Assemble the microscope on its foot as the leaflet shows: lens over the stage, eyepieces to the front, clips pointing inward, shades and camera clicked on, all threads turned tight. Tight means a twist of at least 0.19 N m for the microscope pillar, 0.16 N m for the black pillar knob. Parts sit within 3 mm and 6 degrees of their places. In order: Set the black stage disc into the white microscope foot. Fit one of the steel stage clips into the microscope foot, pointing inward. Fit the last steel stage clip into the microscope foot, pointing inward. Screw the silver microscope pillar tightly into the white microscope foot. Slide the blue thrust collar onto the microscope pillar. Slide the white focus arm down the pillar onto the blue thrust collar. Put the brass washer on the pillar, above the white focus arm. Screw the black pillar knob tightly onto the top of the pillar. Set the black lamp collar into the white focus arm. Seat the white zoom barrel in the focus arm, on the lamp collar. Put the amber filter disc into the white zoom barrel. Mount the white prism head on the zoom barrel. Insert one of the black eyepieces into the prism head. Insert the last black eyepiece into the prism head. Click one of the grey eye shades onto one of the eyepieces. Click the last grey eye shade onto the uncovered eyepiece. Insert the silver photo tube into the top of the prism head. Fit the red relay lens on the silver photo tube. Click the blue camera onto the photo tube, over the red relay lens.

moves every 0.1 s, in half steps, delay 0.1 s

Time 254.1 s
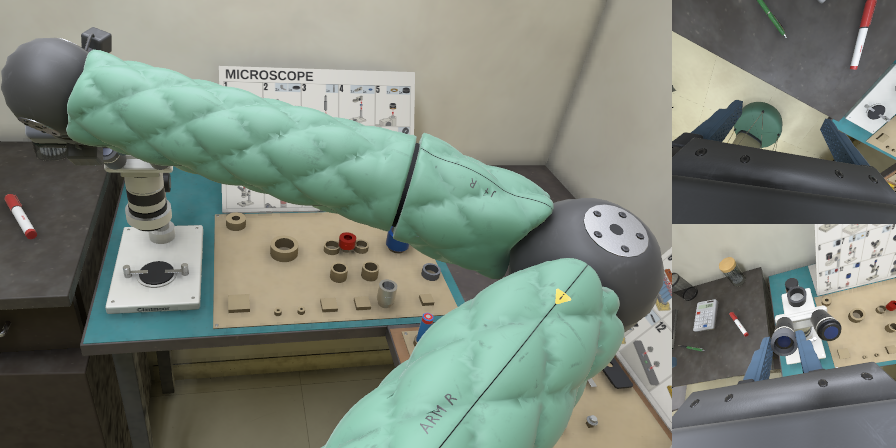C536 R434593414487569571599501517033e561569337 L357609401500600500590500543110e249589347

R502508501
R504504499
R503500495
R502496491
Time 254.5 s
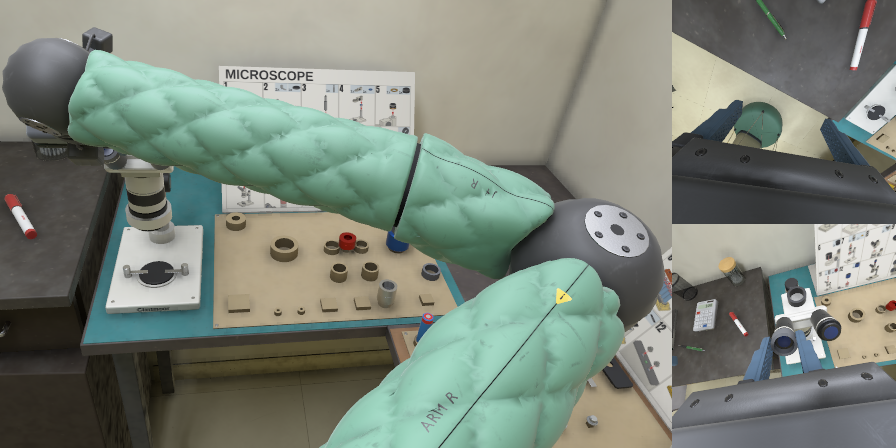C536 R435593413487569571599501517033e561569337 L357609402500600500590500543110e249589347

R503492489
hold
hold
hold
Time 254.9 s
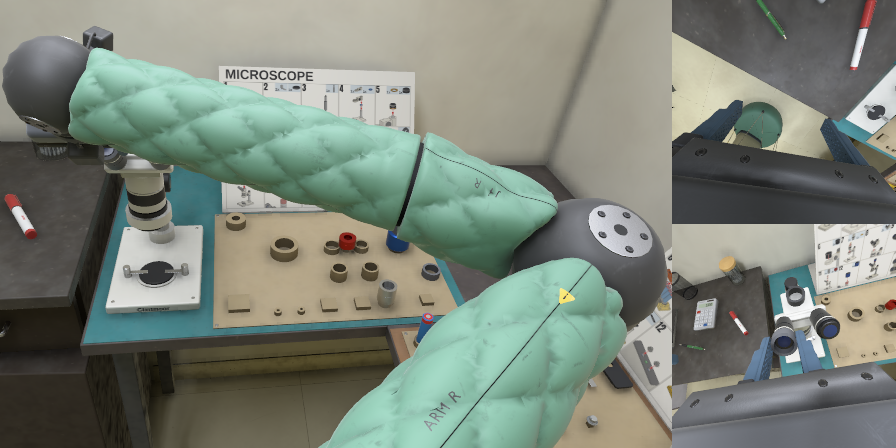C536 R435592412487569571599502517033e562568336 L357609402500600500590500543110e249589347

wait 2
R500500498
R500502500
R500504502
R501504504
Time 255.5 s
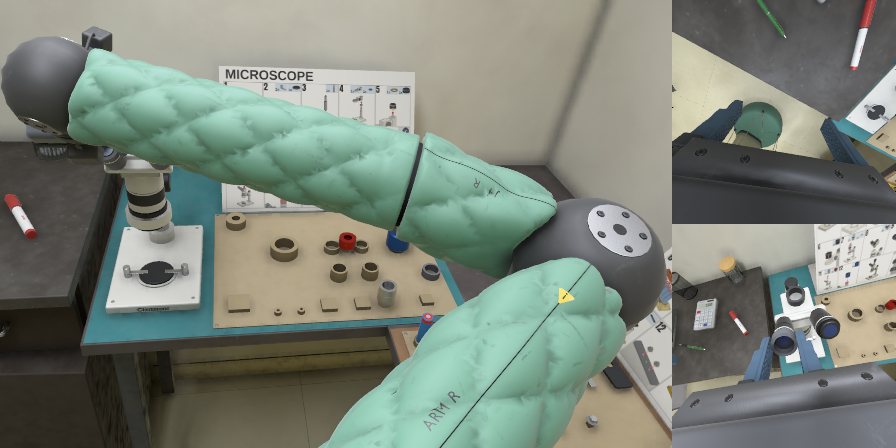C536 R435593413487569571599502517033e561568337 L357609402500600500590500543110e249589347

hold
hold
hold
R501500498
R501498498500500500511
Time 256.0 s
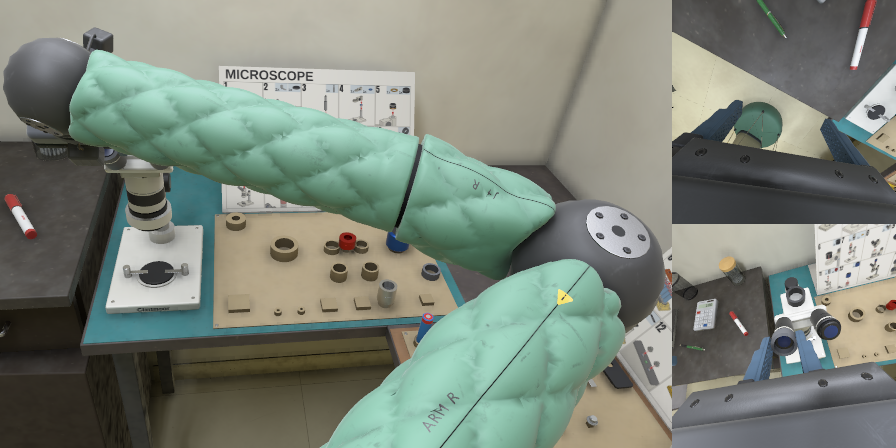C536 R435593413487569571599502517033e561569337 L357609401500600500590500543110e249589347

hold
hold
R501496496
hold
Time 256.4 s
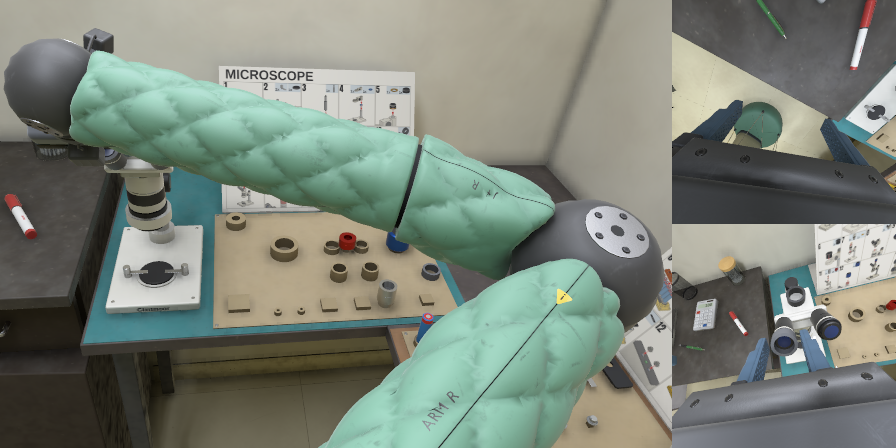C536 R435593413487569571599502517044e561569337 L357609402500600500590500543110e249589347

hold
hold
R503490489
R511480477
R530474464496500499500
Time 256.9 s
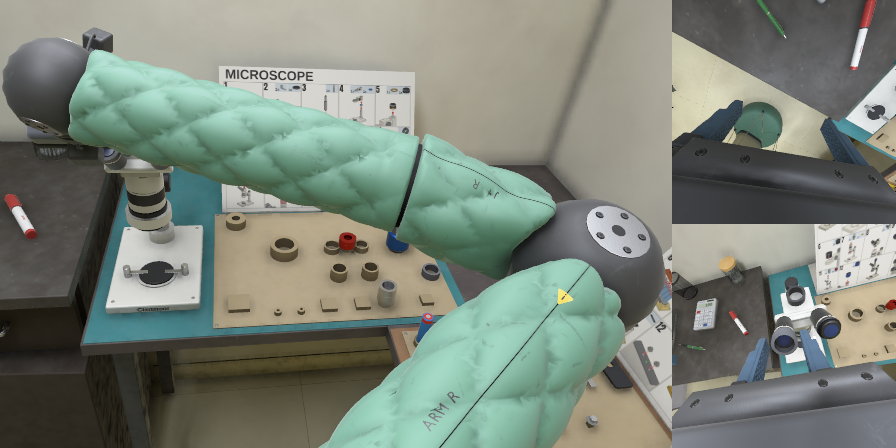C536 R435593412487569571599502517044e562568336 L357609402500600500590500543110e249589347

R555476456491500498504e539498458
R579502470487500499500e552512444
R593532494485500497500e552530444
R598546505483500496500e552538444
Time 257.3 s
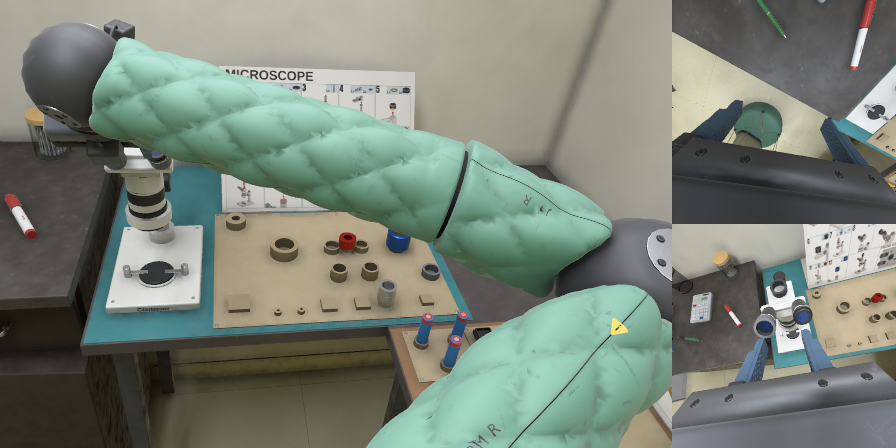C536 R446590405487573567599502517048e570568327 L357608401500600500590500543110e249589347

R596550507483500496500e545538448
R598550507483500498500e544536444
R594546506485500497500e535530450
R594546506485500496500e530530456
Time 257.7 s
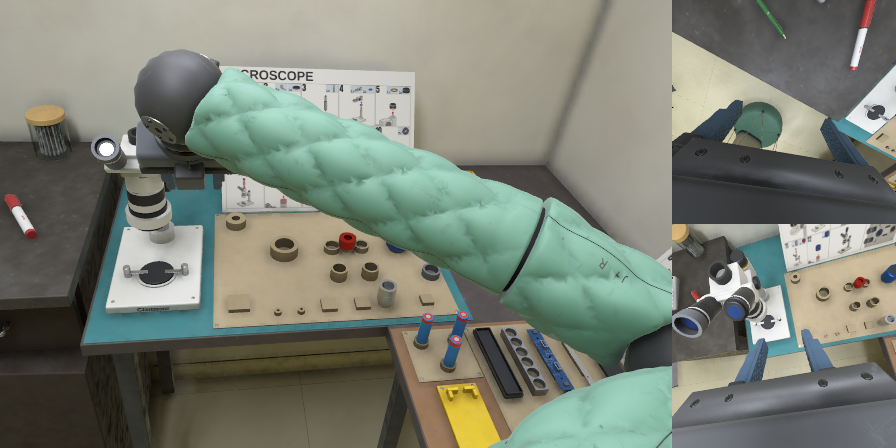C536 R470602407489582556598502517048e583576310 L357609402500600500590500543110e249589347

R595546510485500496500e527528458
R594548514485500496500e517522469
R593548518483500496500
R590546523483500496500
